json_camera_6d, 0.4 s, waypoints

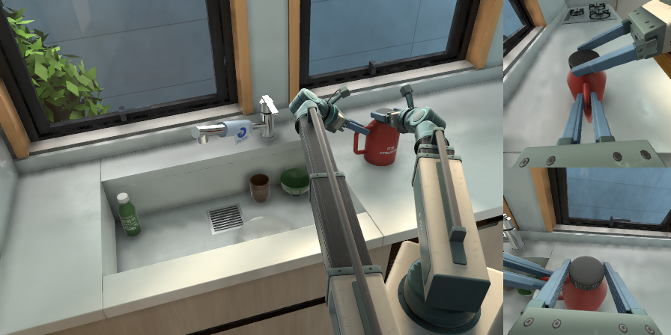R 403 -164 1353, -16 -23 96, 98 -17 12, 62. L 337 -115 1358, 81 25 53, 32 58 -75, 14. Camera 1756, -6 -78 -63
{"right": {"position": [0.403, -0.164, 1.353], "rotation": [-0.138, -0.958, -0.251, 0.978, -0.172, 0.120], "gripper": 0.062}, "left": {"position": [0.337, -0.115, 1.358], "rotation": [0.496, -0.775, -0.391, 0.317, 0.581, -0.750], "gripper": 0.014}}

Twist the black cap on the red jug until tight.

{"right": {"position": [0.405, -0.164, 1.353], "rotation": [-0.123, -0.961, -0.249, 0.984, -0.151, 0.093], "gripper": 0.080}, "left": {"position": [0.343, -0.109, 1.360], "rotation": [0.515, -0.784, -0.348, 0.366, 0.568, -0.737], "gripper": 0.045}}
